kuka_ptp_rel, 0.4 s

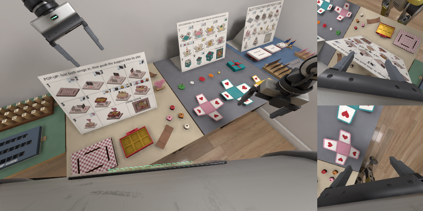R joints 112 100 -122 123 -99 84 -121, 290 -420 973, 0 0 -100, -57 -82 0, 110. L joints 115 43 -118 78 -42 86 61, 474 207 1125, -23 -41 -88, -59 78 -21, 90. Torso joints 484. Base. Head -5 58. Camera 109 -6 1343, 53 -5 -85, -9 -100 0

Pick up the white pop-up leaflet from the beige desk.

R: PTP_REL {A1 -0.02, A2 0.02, A3 -0.04, A4 -0.02, A5 -0.03, A6 -0.07, A7 -0.03}
L: PTP_REL {A1 -1.11, A2 -3.88, A3 -5.76, A4 -7.97, A5 8.42, A6 0.57, A7 30.66}
L: GRIP(87.0)
